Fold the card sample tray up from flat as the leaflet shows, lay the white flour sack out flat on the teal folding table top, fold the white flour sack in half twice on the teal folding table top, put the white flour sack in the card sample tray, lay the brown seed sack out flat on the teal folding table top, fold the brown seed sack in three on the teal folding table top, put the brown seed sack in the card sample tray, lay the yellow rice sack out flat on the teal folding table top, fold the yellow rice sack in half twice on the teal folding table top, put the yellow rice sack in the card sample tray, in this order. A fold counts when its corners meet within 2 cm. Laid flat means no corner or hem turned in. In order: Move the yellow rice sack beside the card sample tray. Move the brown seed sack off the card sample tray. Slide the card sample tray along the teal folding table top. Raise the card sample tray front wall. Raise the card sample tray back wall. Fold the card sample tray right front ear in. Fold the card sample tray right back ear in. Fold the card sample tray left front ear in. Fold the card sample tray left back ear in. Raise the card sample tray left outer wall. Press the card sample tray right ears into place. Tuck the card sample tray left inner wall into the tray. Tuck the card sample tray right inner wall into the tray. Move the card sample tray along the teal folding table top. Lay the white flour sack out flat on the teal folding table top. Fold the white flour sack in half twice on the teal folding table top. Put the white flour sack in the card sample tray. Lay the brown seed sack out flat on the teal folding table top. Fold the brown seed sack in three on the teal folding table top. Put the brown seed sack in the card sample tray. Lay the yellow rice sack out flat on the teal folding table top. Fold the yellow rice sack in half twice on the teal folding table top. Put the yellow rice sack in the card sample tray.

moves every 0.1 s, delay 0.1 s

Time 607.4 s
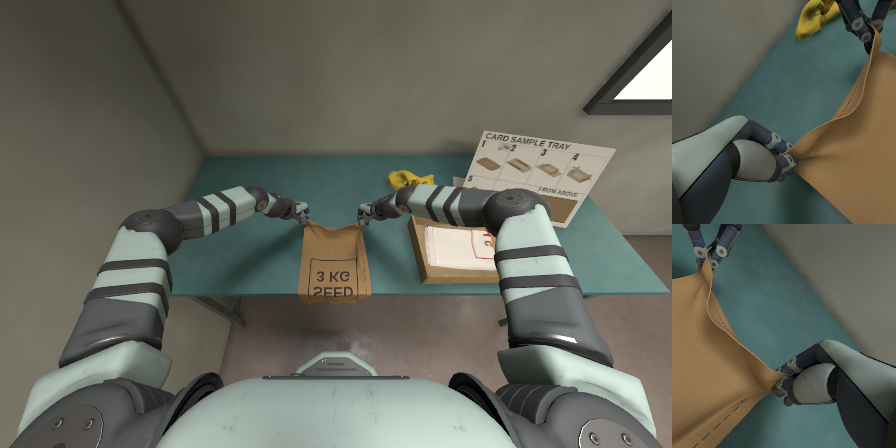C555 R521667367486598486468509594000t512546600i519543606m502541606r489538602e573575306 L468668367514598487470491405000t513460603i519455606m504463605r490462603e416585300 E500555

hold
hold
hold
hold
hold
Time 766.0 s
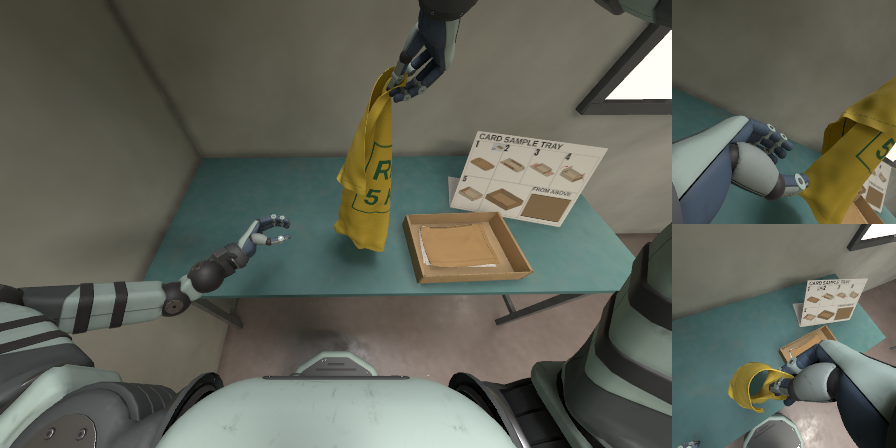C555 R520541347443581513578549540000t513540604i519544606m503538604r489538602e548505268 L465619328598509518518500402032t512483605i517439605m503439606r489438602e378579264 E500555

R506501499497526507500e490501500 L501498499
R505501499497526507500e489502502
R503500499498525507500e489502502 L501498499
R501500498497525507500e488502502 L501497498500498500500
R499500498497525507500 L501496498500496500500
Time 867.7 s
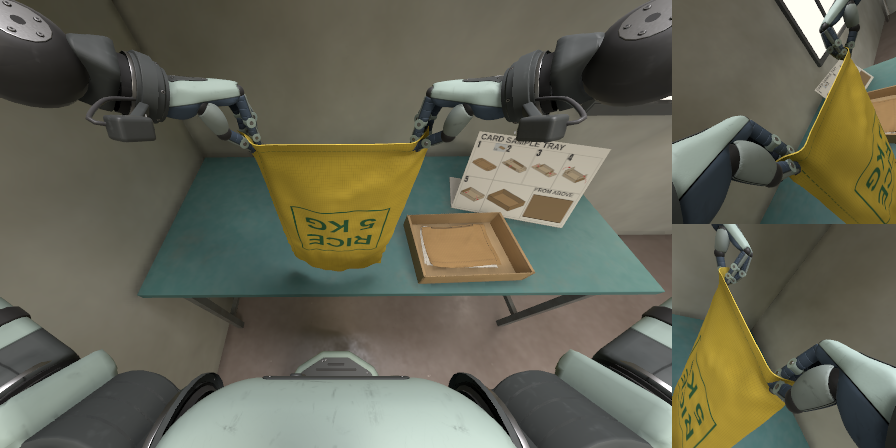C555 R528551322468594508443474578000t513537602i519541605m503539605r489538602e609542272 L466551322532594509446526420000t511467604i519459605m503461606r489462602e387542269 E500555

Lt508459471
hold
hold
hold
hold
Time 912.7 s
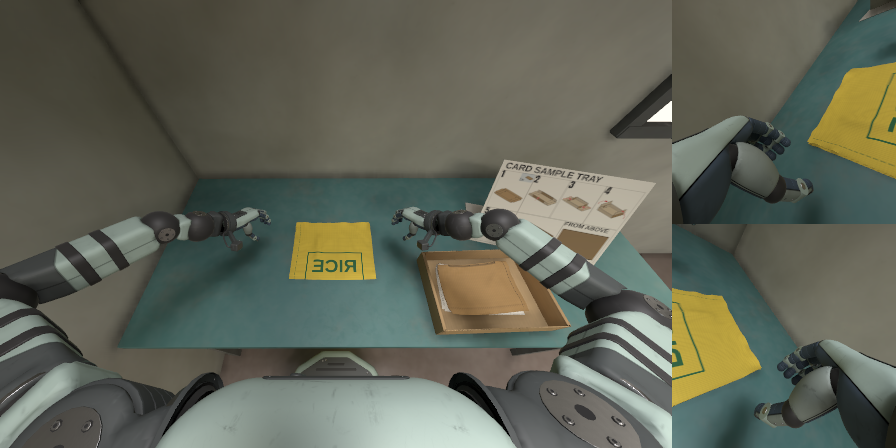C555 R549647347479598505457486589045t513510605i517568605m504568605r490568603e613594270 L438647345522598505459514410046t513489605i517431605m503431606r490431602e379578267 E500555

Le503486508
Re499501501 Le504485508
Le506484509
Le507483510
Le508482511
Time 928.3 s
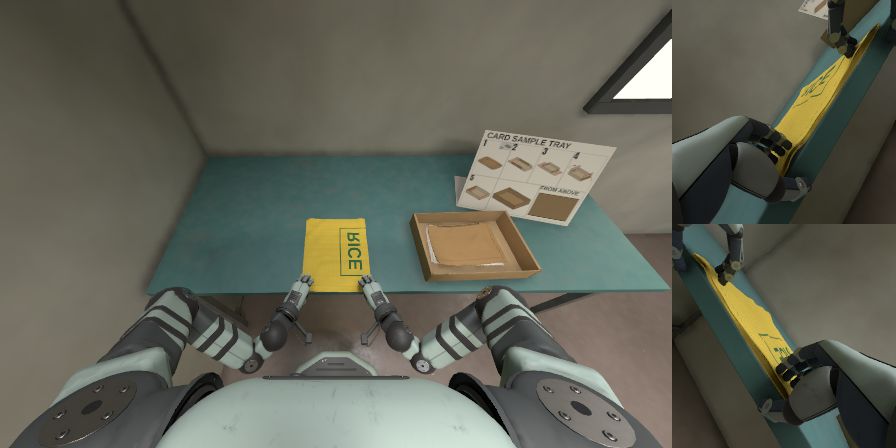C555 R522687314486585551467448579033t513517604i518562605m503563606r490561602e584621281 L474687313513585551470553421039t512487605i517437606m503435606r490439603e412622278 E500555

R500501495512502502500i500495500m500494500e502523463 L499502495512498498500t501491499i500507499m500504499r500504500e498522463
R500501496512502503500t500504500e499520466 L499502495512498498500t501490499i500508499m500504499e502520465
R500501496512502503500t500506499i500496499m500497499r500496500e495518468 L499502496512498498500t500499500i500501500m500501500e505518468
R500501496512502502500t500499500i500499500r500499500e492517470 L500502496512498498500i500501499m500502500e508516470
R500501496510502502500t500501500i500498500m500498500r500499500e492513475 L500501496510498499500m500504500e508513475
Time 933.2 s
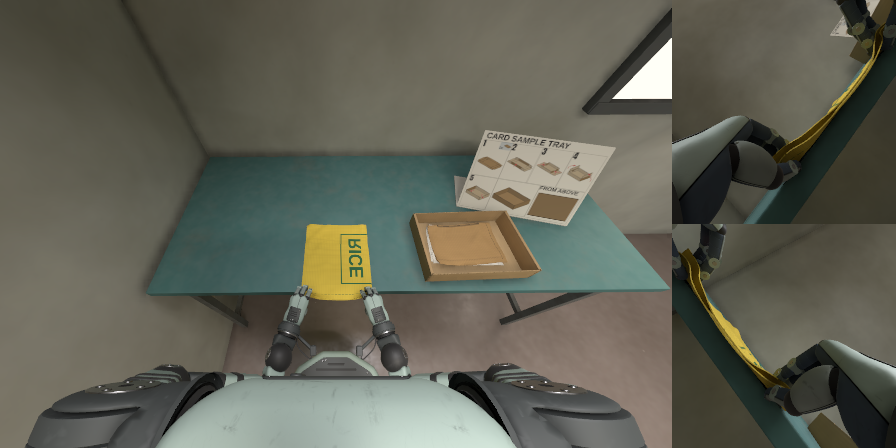C555 R521684310484564575475424559000t513529604i519542606m503541606r489538602e585637247 L474685309514564576477577440001t513466603i518453605m503452605r490456603e413638245 E500555

hold
hold
hold
Lr500501500
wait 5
R500499499 L500498500
R500497499e502500496 L500497499e499500496
R500496500e502500494 L500496499e498500494
R501496499e502499495 L500496499e498500495
R501495499e503499495 L500495499t500496498i499503499m500502499e498499495
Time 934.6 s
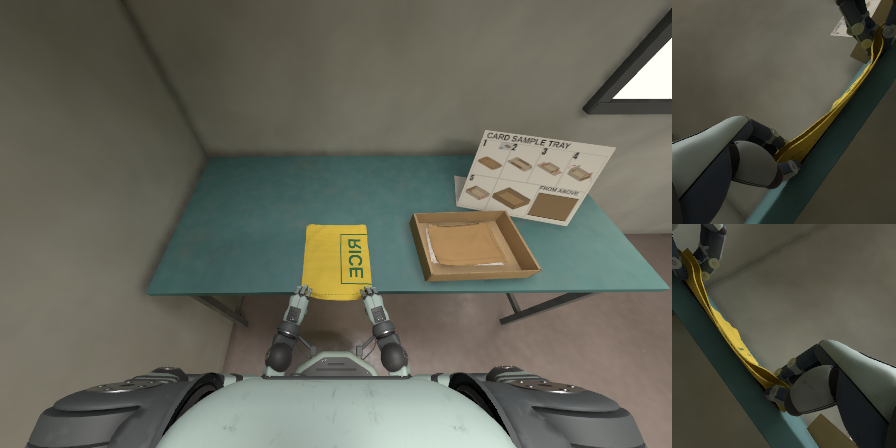C555 R521683310484564575475424560000t513529604i519542606m503541606r489538602e585637246 L474684309514564576477576440001t513466603i518453604m503452605r490457603e412638243 E500555

R500493499e504499495 L500493498t500494498i499504499e497499495
R500488498e506498494 L500489498t500493498e494498494
R500485498e507497496 L500486498t501492497i500505498m500503499e493497496
R500490499 L500490499t501491497i500506498
Lt501490496i500507498m500504499
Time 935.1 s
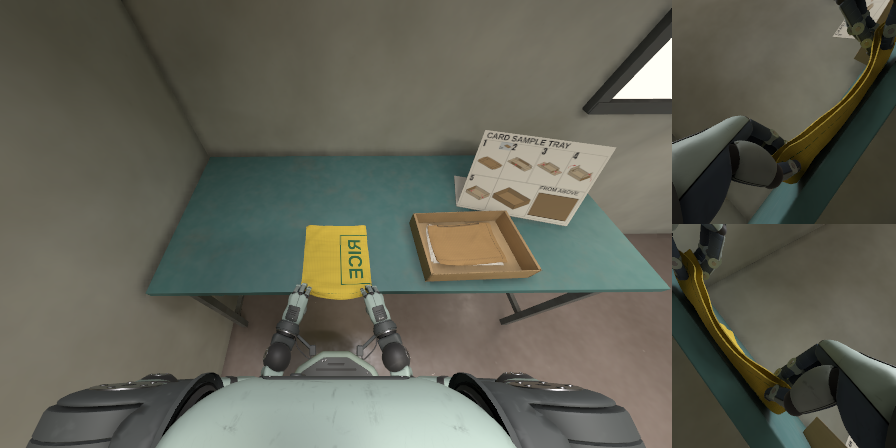C555 R521679309484564575475424560000t513529604i519542606m503541606r489538602e588636243 L474679308514564576477576440000t513466603i517453605m503453605r490457603e409637241 E500555

Lt501489496
Lt501488495i499508497m501504498
R500499499 Lt501486495i499509497m501505498r500501500
Lt502485494
Lt502484493i500510496m500505498
L500500500t502482492i500512495m500506497r500501500
Li499512495
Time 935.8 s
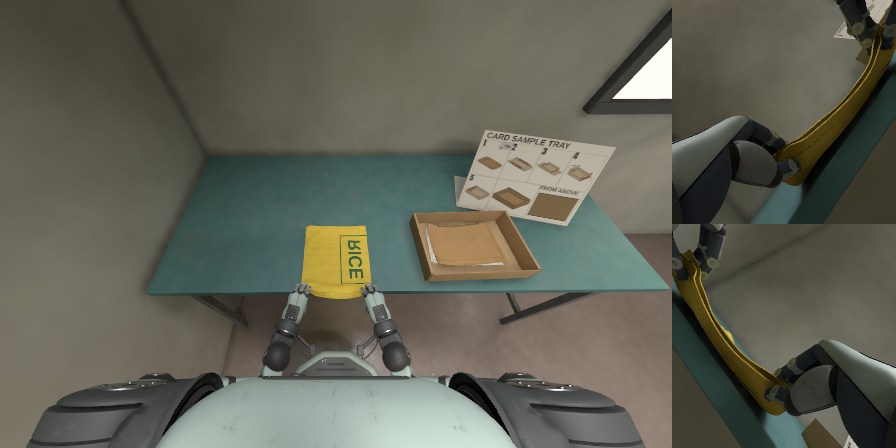C555 R521678309484564575475424560000t513529604i519542606m503541606r489538602e589636243 L474679309514564576477577440000t513466604i518453605m504454605r490458603e409637241 E500555

L500499500
hold
hold
hold
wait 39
R500488512498498500500 L500488512498502500500
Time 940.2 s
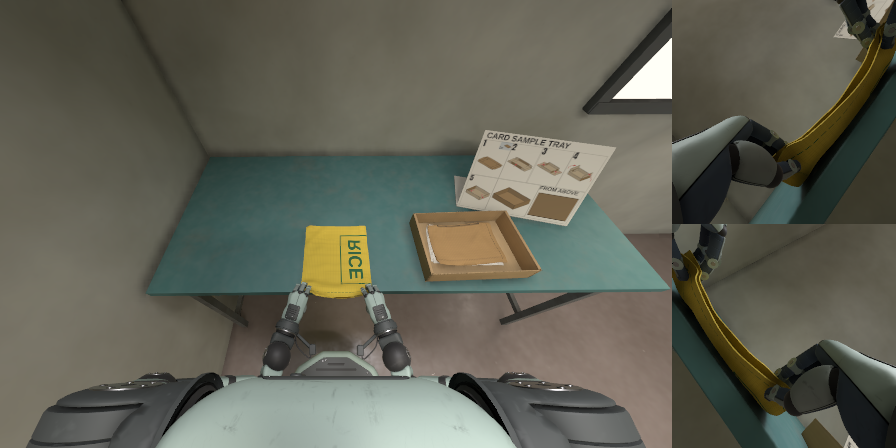C555 R521678309484564575475424560000t513529604i519542606m503541606r489538602e589636243 L474678309515564576477577440000t513466604i517454605m503454605r490459603e409636241 E500555

R500475526495495500500 L500475526495504500500
R500470534493495500500 L500471534492505501500t503480490i500513494m500507497
R500471537490496499500 L500471537490504501500
R499472540485498498500e516477529 L500472539485501501500e484478528
R498475539480500498500e512477531 L501475538480499502500t503476487i499515493m501508496e489478530
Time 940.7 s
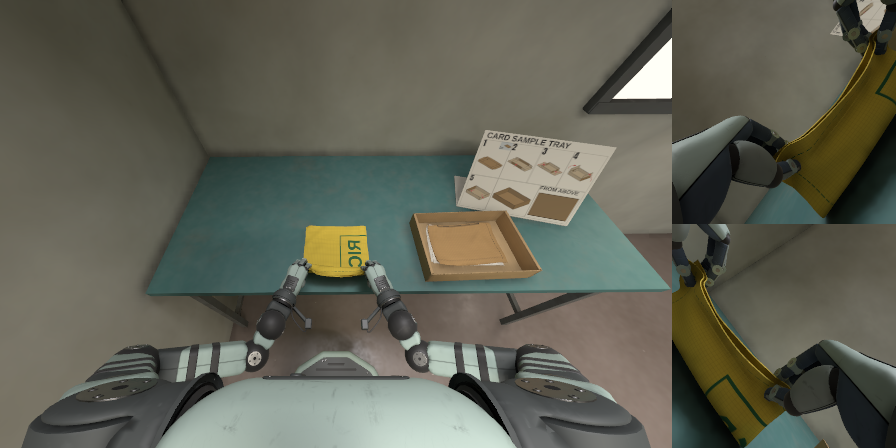C555 R521666325480574564470433568000t513529604i519542606m503541606r489538602e597628254 L474666324518574565473567431000t513465603i518454605m503454605r490459603e401629252 E500555

R498482535480501498500 L502481534480498502500t502480491i499513495m501507497
R498490531481502497500 L502489530481498502500t503476488i498515493m501508496
R499496528482502497500e502471536 L502495528482498502500t503471483i497518491m501510495e496471535
R500500526483501498500e498471536 L500500526483498501500t504467479i497521489m501511494e500471535
R501505524482501498500e492477533 L499505524483499501500t505464476i498523487m502512493e507477532
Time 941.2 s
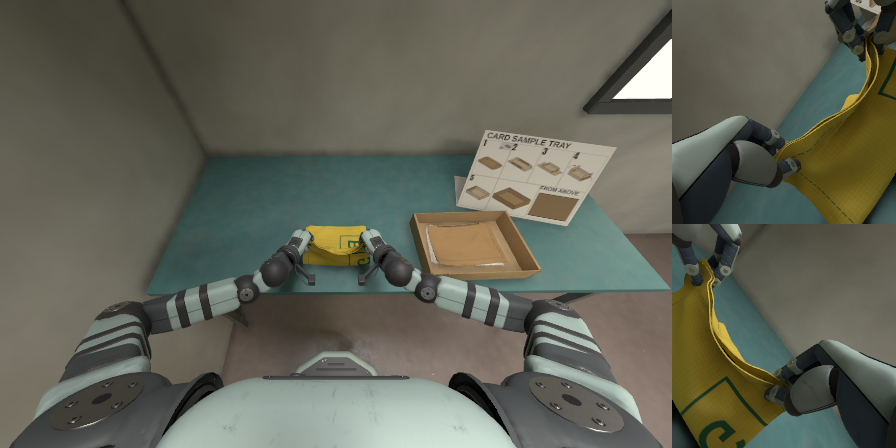C555 R520660343486592535471462588000t513529604i519542605m503541606r489538602e600615272 L475660342513593536474538411000t513465603i518454605m502454605r490459603e397616269 E500555

R500508523481502499500e484482533 L500508522481499501500t506463473i498525486m503512493r500501500e515483532
R500511527478502499500 L500510526478498500500t506465474e525481538
R501515532474502498500 L500514530474498501500m501511494e537482542
R500517530476503498500 L499517530476497501500m502510495
R500518525482503499500 L500518525482496500500
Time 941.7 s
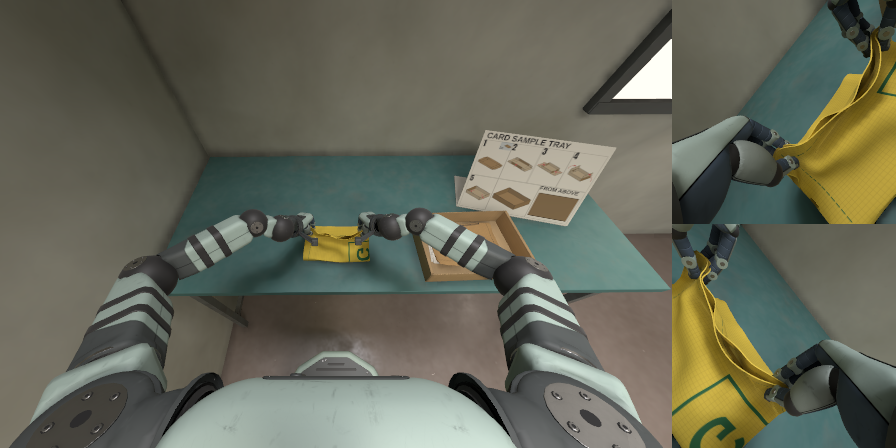C555 R521666358488599497476500597000t513529604i519542605m503541606r489538602e588606291 L474666356512599497478500402000t514462602i518453605m503457604r490460603e407605288 E500555

R500519520487504500500t507543472 L500518519487496500500t505465475
R500519517490504500500 L500519516490496501500m499511494
R500519516492504499500 L499519515492496501500t504468478i497524487m499510495
R500520516493504499500 L499520515493496500500t503473484i498521490m499508496
R501515512495503499500 L499515511495497500500t503472483
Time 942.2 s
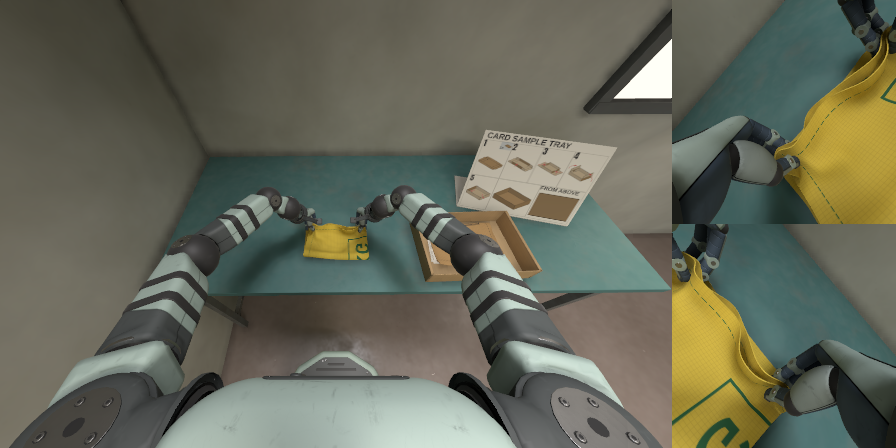C555 R520676368487596475483522596000t513529604i519541605m503541606r489538602e568602301 L474677366514596476486478404000t515462603i519453606m506456604r490460603e426603299 E500555

L499506504t501478488i498517492m498506497
R501500499500501500500 L499500499t501479489
Lt501484493i500514494m500505498
hold
R501499498
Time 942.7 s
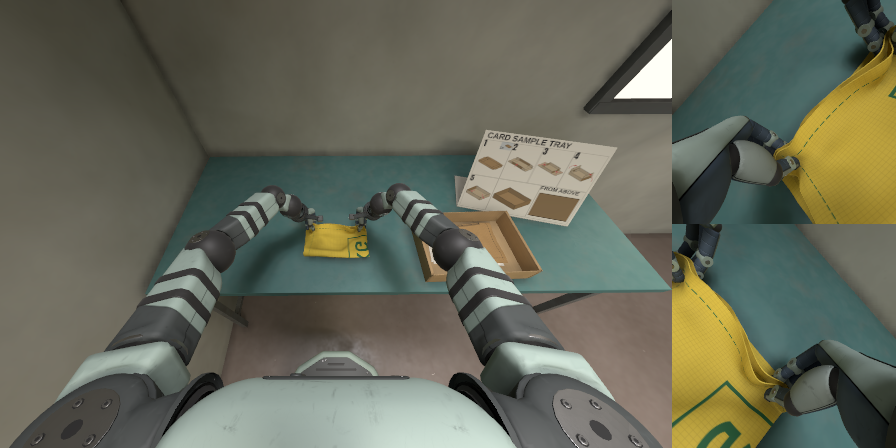C555 R520679370486595472485526595000t513529604i519541605m503541606r489538602e558601303 L474680368514595473488475404000t514462603i517452606m504456604r490460603e434602301 E500555

hold
hold
R502499498
R503499498 L499498497
R503499498
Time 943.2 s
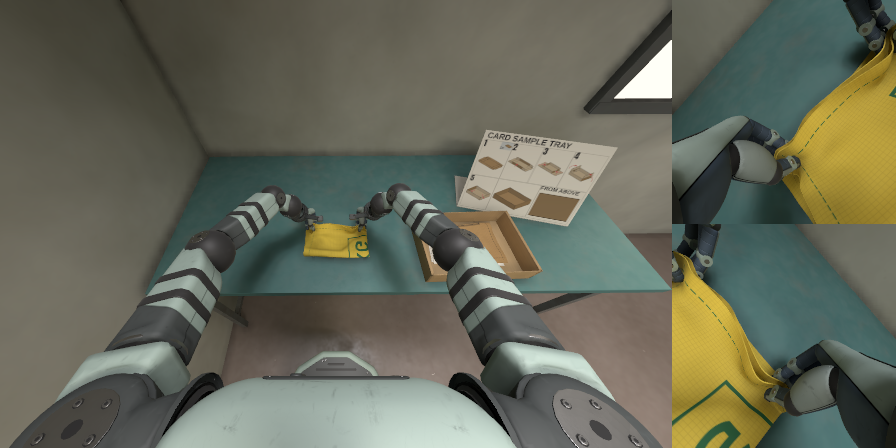C555 R521679370487595472485526595000t513529604i519541605m503541606r489538602e559601303 L473680368514595473488475404000t515462603i518452606m504456605r490460603e434602301 E500555

R503498499 L498499497
hold
hold
hold
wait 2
L500499497
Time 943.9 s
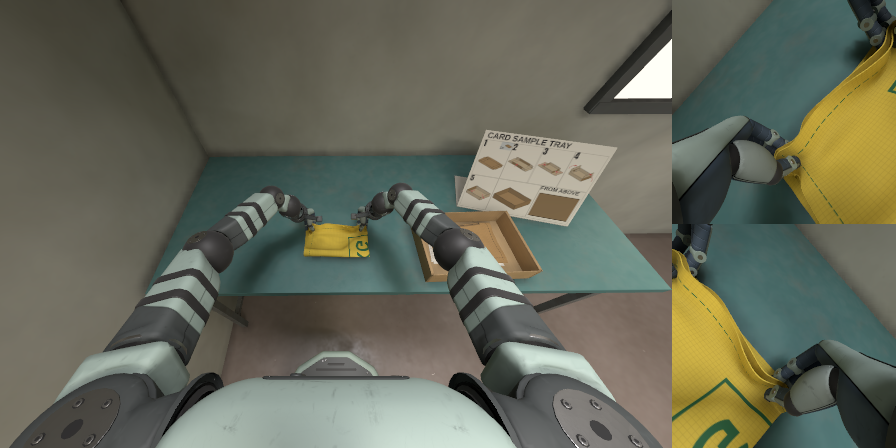C555 R522679371487595472485526595000t513529604i519541605m503541606r489538602e559601303 L473680368514595473488475404000t515462603i518452606m504456605r490460603e433602300 E500555

hold
L500499497
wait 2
Rt506542473i495473483 Lm500504497
Rt504532483i497484491m501494495r499508501 L500498498t499494496i499506497m499498499r499494501
Rt501506498i499507500m500514501r499517501 Lt498512501i499491500m499485501r499485501
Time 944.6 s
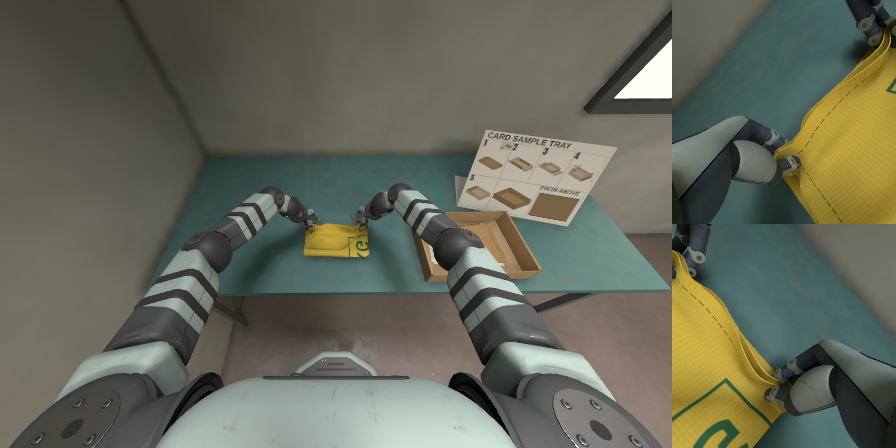C555 R522679371487595472485526595000t513529604i518542605m503541606r489538603e559601303 L473680367514595473488475404000t515462603i518452606m504456604r490460603e433602300 E500555

Rt500484500i500524500m500524500r499529501 Lt498526502i499482500m500478501r499475501
Rt500478501i499523500m501521499r500522499 Lt498528502i500480500r500478499
Rt500479501i499521499m501516498r501512498 Lt499518500i500487499m500488500r501486498
Rt500491500i500509499r501505499 Lm500495500
Ri500503500m500503500 Lt500502500i500499500
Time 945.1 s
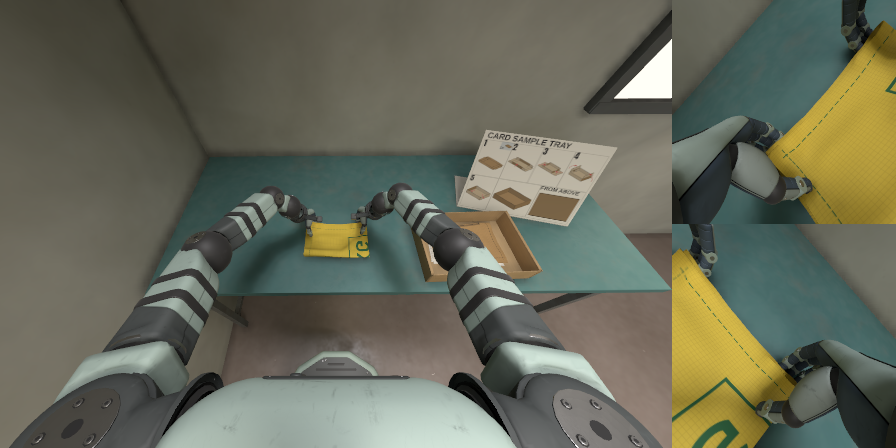C555 R522679371487595472485526595043t513511605i517567605m504566605r489566602e559601303 L473680367514595473488475404044t513489604i518432605m503433605r489433602e432602300 E500555

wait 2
Lt500499500
R500498497
L500498498
R501498498
R501498498 L500497499
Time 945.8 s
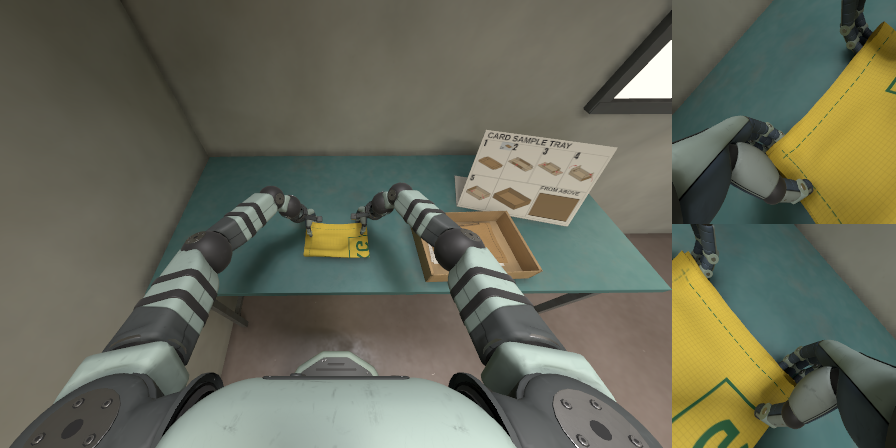C555 R522679371487595472485526595045t513510605i518568605m504568605r489568603e559601303 L473680367514595473488475404045t512490605i518432605m503432605r490432602e432602300 E500555

R500497498
R501496498 L498497498
R509491498 L491492498
R518486498 L482485498
R522481498 L478481498
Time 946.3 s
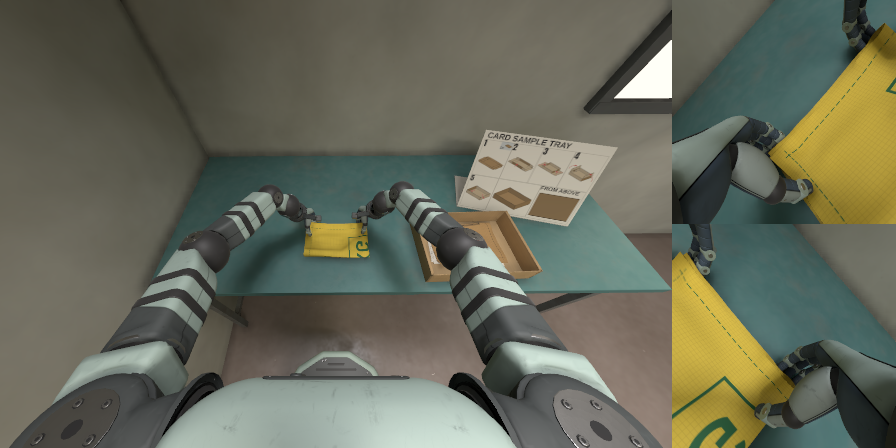C555 R523677371487595472485526595045t513510605i518568605m504568605r489568603e561600303 L472678367514595473488475404045t512489605i518432605m503432605r490432602e431601300 E500555

R522478498 L478479498e485493500
R521471497 L480471498499500500500e485490499
R520465495500499500500 L481465495500501500500
R517467486505496501500e534497488 L483467487505504499500
R515472477509493503500 L484472477509507497500
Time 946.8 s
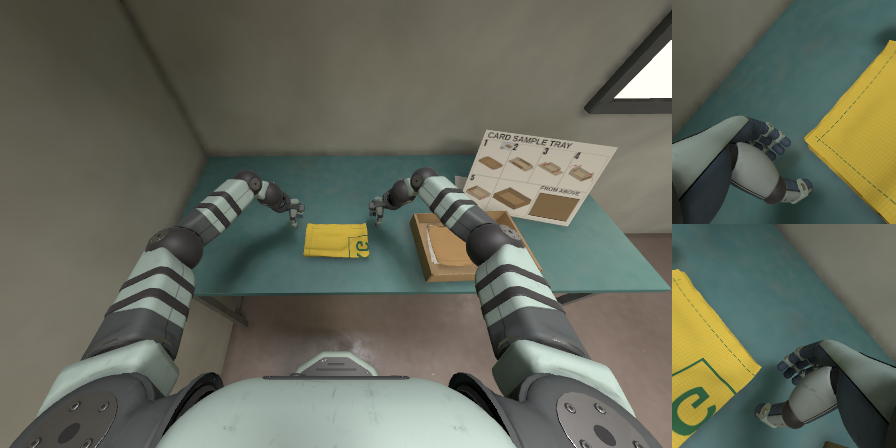C555 R535664370487595473485525596045t513510605i518568605m504568605r489568603e575594302 L460664366514595473488475404045t512489605i518432605m503432605r490432602e418596298 E500555

R515477468512491504500 L485476467512509496500
R515478461515489505500 L486478461515512495500e449505458
R514480456517487506500 L487480457517513494500e451503451
R514480455518486506500 L486479456518514494500e454496446
R511484464514488505500 L489483465514511496500
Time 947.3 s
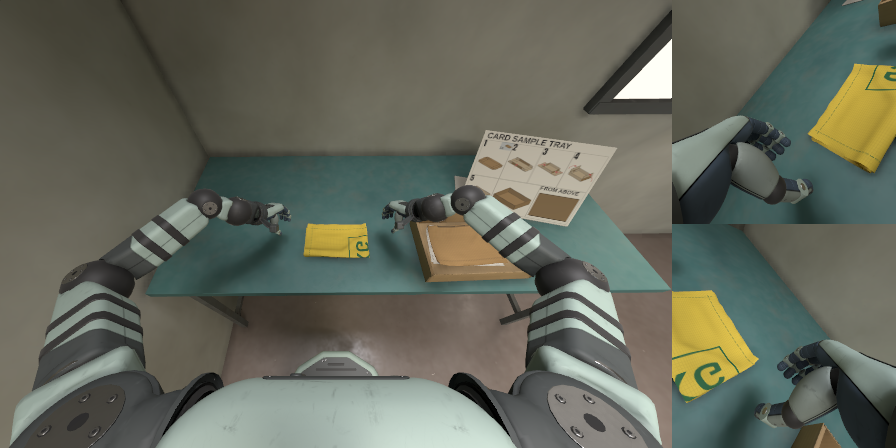C555 R543651354483598494466499594045t513510605i518568605m504568605r489568603e604597282 L452652350518598495469501405045t512489605i518432605m503432605r490432602e391597278 E500555

R504492483 L496492483507506498500
R500499497 L500500497
hold
R500500501
hold
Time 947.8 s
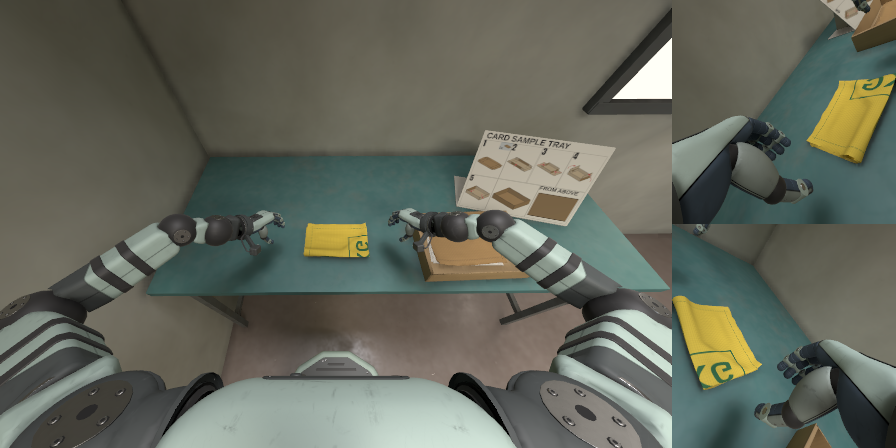C555 R546647346479598504457487589045t513510605i518568605m504568605r489568603e613595271 L450648342521598506459514410045t512489605i518432605m503432605r490432602e383595267 E500555

hold
R500498497 L500498496
R500499499
hold
hold
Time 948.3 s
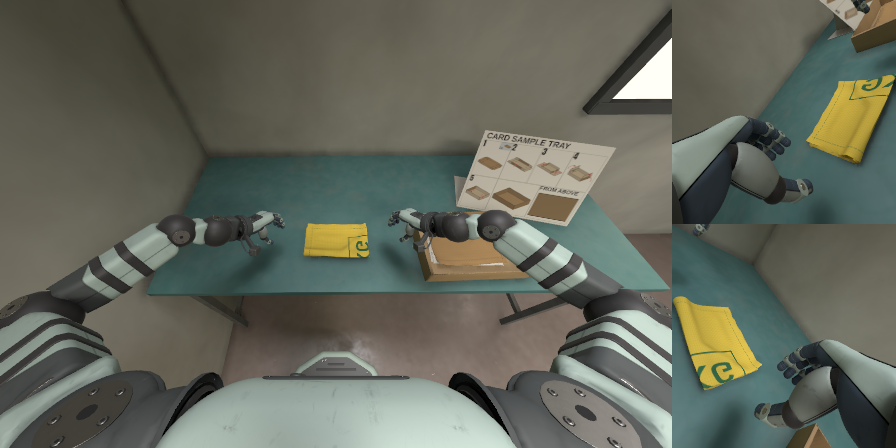C555 R546647346479598505457486589045t513510605i518568605m504568605r489568603e613594271 L450647342521598506459514410045t512489605i518432605m503432605r490432602e382594267 E500555

R500499499 L500499499
R498501499t500503500i500498500m500498500r500498500 L502501499t500498500i500502500m500502500r500502500
R486512499498500496500t500504500m500499500r500497500 L513512502497499504500t500499500i500501500m500501500r500503500
R473524500494501492500t501516498i500492499m500496499e475518527 L526525505493498508500t501489498i500506499m500503499
R468530503492502490500t500502500i500498500m500498500 L532530508492498510500t500499500i500502500m500501500r500501500
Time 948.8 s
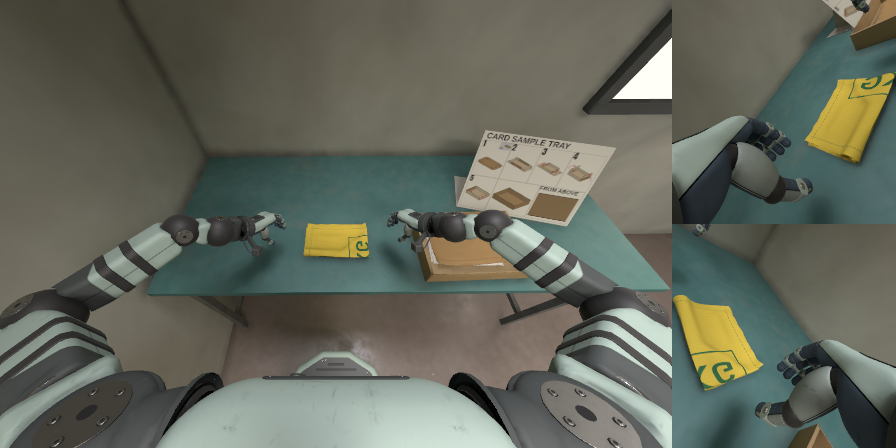C555 R544649346481598503457488589042t513512605i518567605m504567605r489567603e611596274 L452650343519598504459511409043t513489605i518433605m503433605r490433602e384596270 E500555

R467532503493502489500t500509499i500494500m500496500 L532531508492498510500t500495500i500503500m500502500r500501500
R468530501493502489500t499494501i500502501m500500501 L531530506493498510500t500503500i500499500e542516532
R468529499493502490500i500502500 L531529504493498510500t500502500e545515529
R471527500494501491500m500501500 L528528503494499509500e544511525
R476527500495501492500 L524526504495499508500e539508519
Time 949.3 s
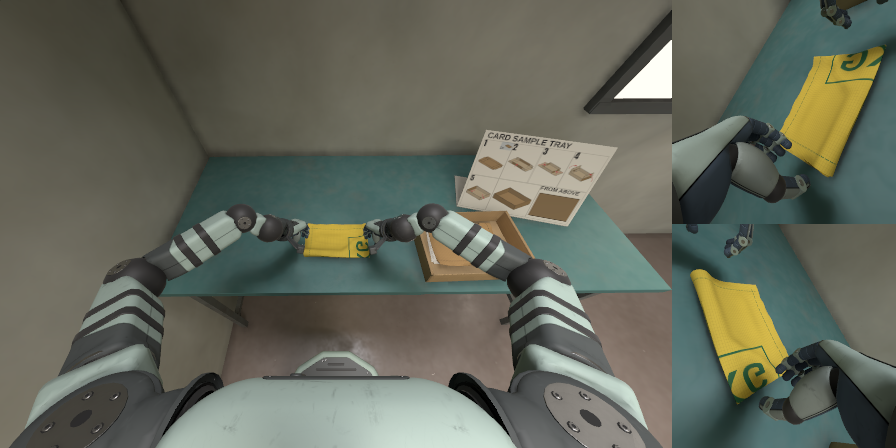C555 R526666346500599489460510591035t512517605i518564606m504564606r489566603e591604289 L468667346501599489463490408037t513485604i518435605m503435605r490435602e405604287 E500555

R486524500 L514524502e526508509
R495521499 L505521500e512508501
R499519498500500500500 L500520499e505508498
R500517496 L500517496e503508497
R500510486 L500511484500500500500e496507493
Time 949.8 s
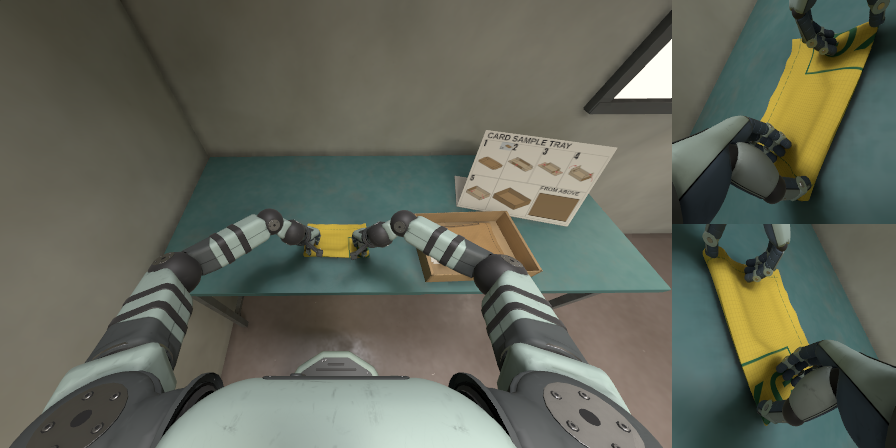C555 R520679346507598484462517591038t512514605i518565605m504565605r489566603e580609293 L475680347494598484464483408039t513486604i518435605m503435605r490435602e416609292 E500555

R500503474 L500503472e489506490
R500500468 L499500466i500501500e486506488
R501499467 L499500464
R501499467 L500501464
R500500468e510506488 L500501466
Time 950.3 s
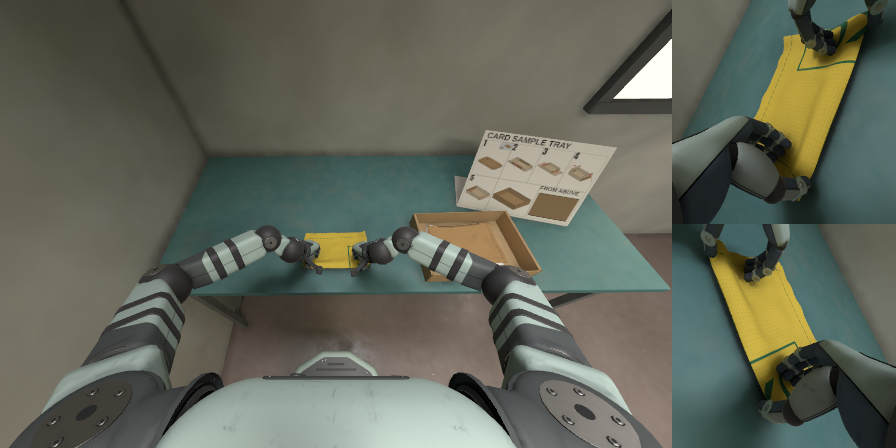C555 R520682334507599484462517591038t512514605i518565605m504565605r489566603e585612288 L475683334493599484464483408039t513486604i518435605m503436605r490435602e411612286 E500555

R500500468e509507488 L500501466
R501497470e509504490 L500498467i500501501
R500487481 L499488479
R501477494 L499478493
R506474503501500501500 L494474502501500499500e495492503
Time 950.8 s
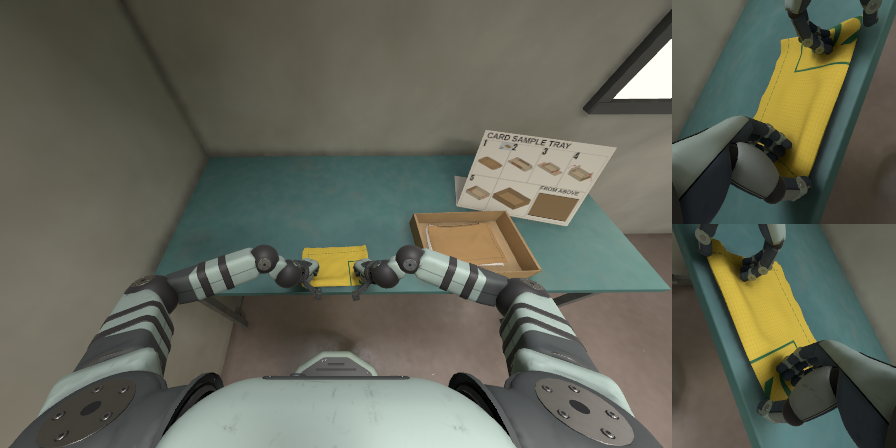C555 R520680319507599484462517591038t512514605i518565605m504565605r489566603e590614283 L475681319493599484464483408038t513486604i518436606m503435605r490435602e406613282 E500555

R512477506503499502500 L488476506503501498500i500499499
R521480510505498502500 L478479510506502498500
R528481514508497503500e530486480 L469481514508503497500
R532483516509497504500e532486474 L466483516508503496500
R530485515508498504500e528486475 L468485515508502496500
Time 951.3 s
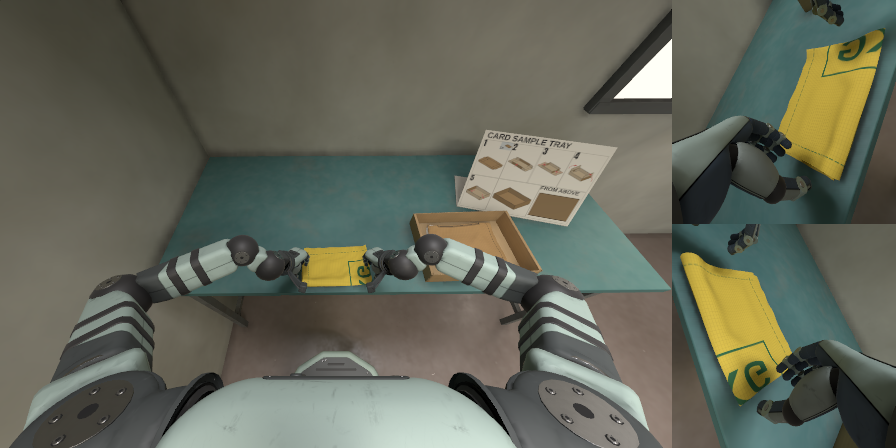C555 R529668324504600492459509591038t512514605i518565605m504565605r489566603e600606280 L466669323497600492461492408039t513486604i518435605m503435605r490435602e396606277 E500555

R519491510505499502500 L480491509506501498500
L493497504
hold
hold
hold
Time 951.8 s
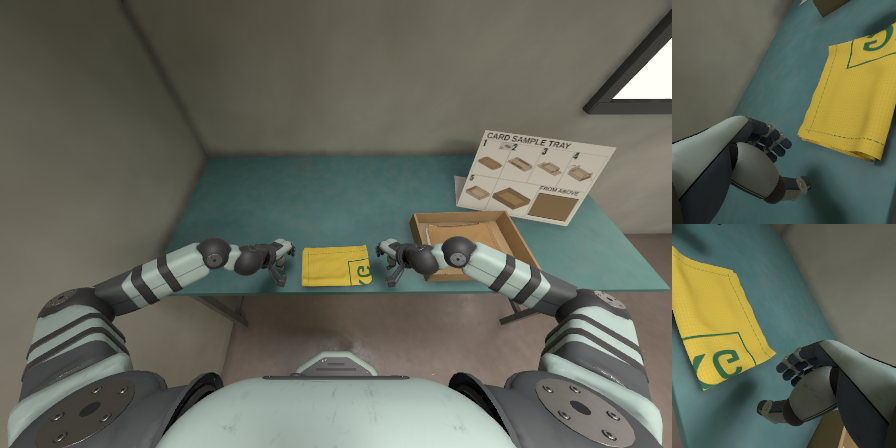C555 R537664329500600500456500590038t512514605i518565605m504565605r489566603e608603273 L457665328500600500459500409039t513486604i518435605m503435605r490435602e388602271 E500555

L500499498
R500500499
R500501500 L500501500
hold
R500501499
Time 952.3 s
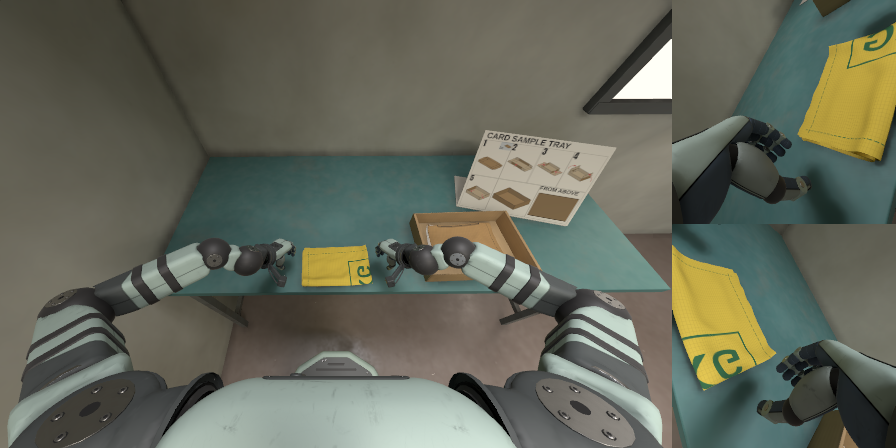C555 R537664329500600500457500590038t512514605i518565605m504565605r489566603e608603273 L457665328500600501460500409039t513486604i518435605m503435605r490435602e388602271 E500555

hold
hold
R486507493497501499500 L516508491497499501500
R472516487494502498500 L531517484493498502500e527520520
R468521486493503497500 L537521483492497503500e534524522
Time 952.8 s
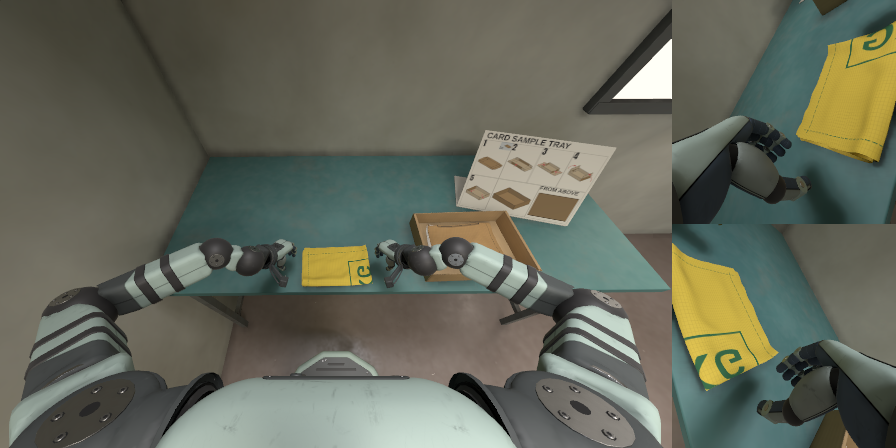C555 R535666328501600498457502590038t512514605i518565605m504565605r489566603e606604275 L460667327499600499460498408039t513486604i518435605m503435605r490435602e390603273 E500555

R470521487494503497500 L535521484493497503500e535521520
R477519489495502498500 L526520487495498503500e527517513
R485519491497501498500 L516520491497499502500
R493519495 L507520494
R497519496 L502518496501500500500
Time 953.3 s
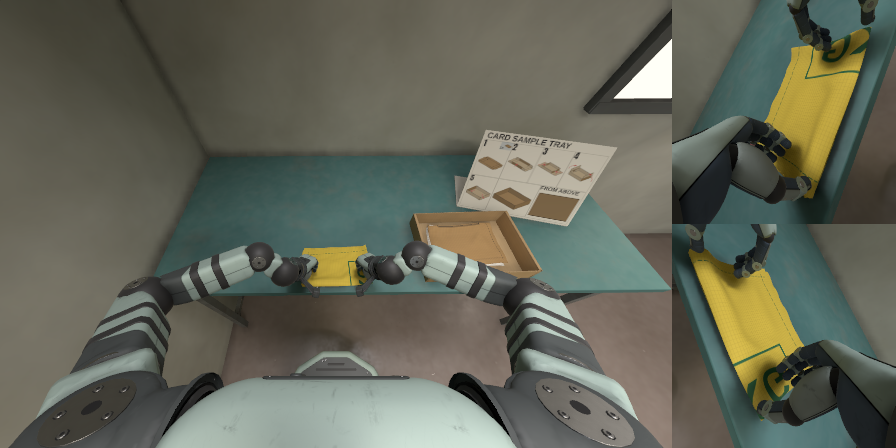C555 R521678321505599488461514591038t512514605i518565605m504565605r489566603e592613282 L475678319495599487464486408039t513486604i518435605m503435605r490435602e405613280 E500555

R500512488505500503500 L499512490506500498500
R502506478510500505500e522504473 L498506483510500496500
R502502479512501505500 L498504482512500496500
R502502488513501504500 L498504489512500496500e488501485
R501503496513501505500e506505486 L498505495512499496500i500501501
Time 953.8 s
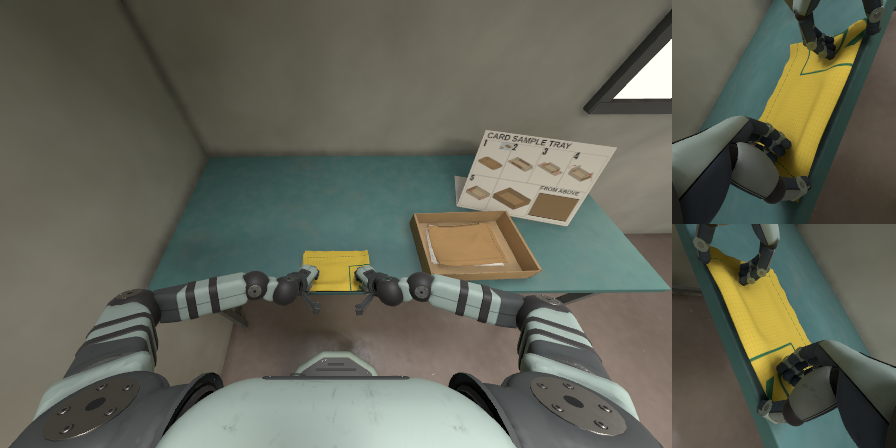C555 R521684316501600499461501592038t512514605i518565605m504565605r489566603e598615274 L476684315499600500464500407039t513486604i517435605m503435605r490435602e399615274 E500555

R501504499514501505500e501510485 L498505497514499495500e501510490
R501504498516501505500e496514486 L497506496516500495500m500500501e506517485
R502504497518501505500e492517486 L496509497518499495500t501499501e510520486
R502505497520501506500 L496512497520499495500
R501505497520501506500 L498508498521499495500
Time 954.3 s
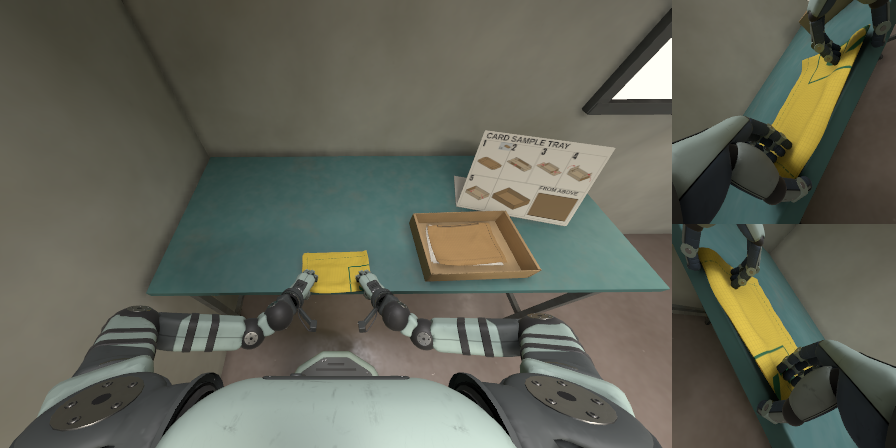C555 R521686315492596527463472588038t512514605i518565605m504565605r489566603e598621267 L476686314508596527466528410039t513487604i517436606m503435606r490435602e400621268 E500555

R501503498514501504500 L498506497514499497500
R500501499 Lm500501500
Li500501499m500502499
hold
Lt499499499
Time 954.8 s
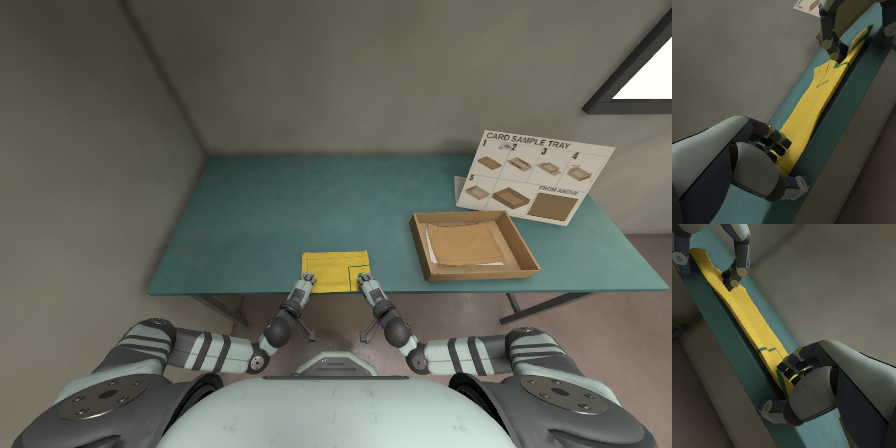C555 R521687315487588545465453581038t512514605i518565605m504565605r489566603e594626263 L476687314512588546468547418040t513487605i518435606m504434606r490435602e404627264 E500555

Lm500502500
R499499500 Lm500503500
Lt499498500
Li500502500
Lt498498500
Lm499504500
hold
R499500499503501501500t500505500i500497500m500497500r500496500 L499502499502500500500t499500500i500503500m500504500r500503500
R499501497507501502500t500507500i500495500m500495500r500494500 L499502497507499499500i500505500m500503500r500505500
R500501495510502502500t500501500m500495500r500494500 L499503495510498498500t499500500m500501500
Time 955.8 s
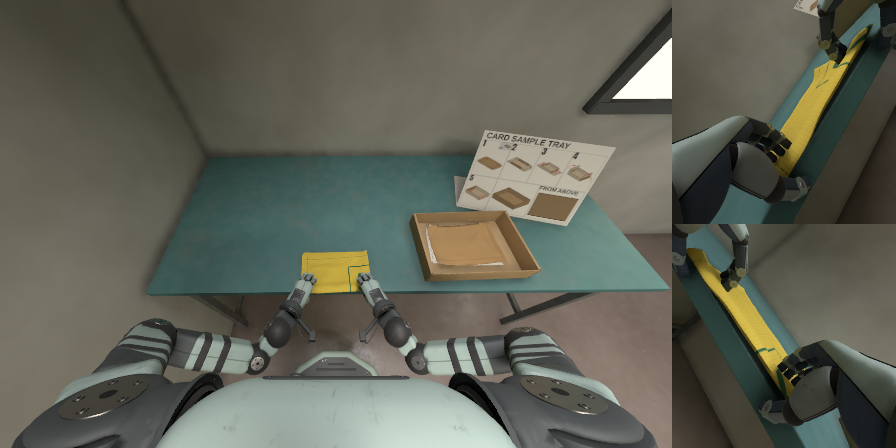C555 R521687315486587547466451581037t512514605i517564605m504564605r489565603e594627262 L476687314512587547468549418039t513487604i518436605m503435605r490435602e404627263 E500555

R500501495512502502500i500495500m500495500 L500503494511498498500t500499500i500505500r500504500e513515485
R499502496512502502500t501509498i500496499m500498499r500496500 L501503495512498498500t501500500i500505500r500503500e512516481
R499502495511502502500t501512498e486514486 L501503495512498498500t501494500i500503500m500502500r500503500e512515479
R499502495511503502500t501510498r500497500e486514481 L501502494512498498500t501480496i500511497m500507498e513514478
R500501496512503502500i500498500e485513480 L501502494512498498500t500498500i500504500m500503500r500501500e514513478
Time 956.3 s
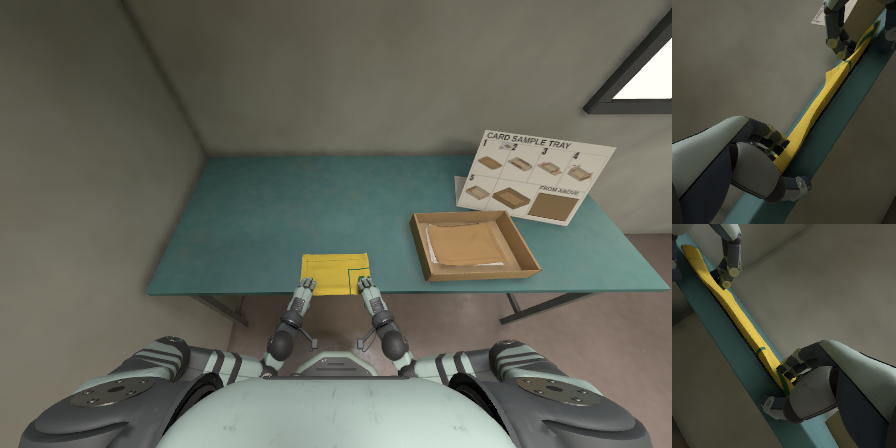C555 R521687313484575564471435570025t513521604i518559605m504559605r489557603e588634256 L476688312513575565473566429036t513486604i518438606m503436606r490441602e411635255 E500555

R500501497510502502500m500499500e488510485 L500502496509498498500t500501500i500501500m500502500e512510483
Ri500498500r500499500 L500501499504499499500t500497500i500504500m500501500r500503500
R500500500t500503500 L500501500t500493499i500505499
Rt499495502i500500501m500500501r500503500 Lt500492499i500506499m500502500r500503500
Rt499494502 Lt500501500i500501499m500500501r500499500
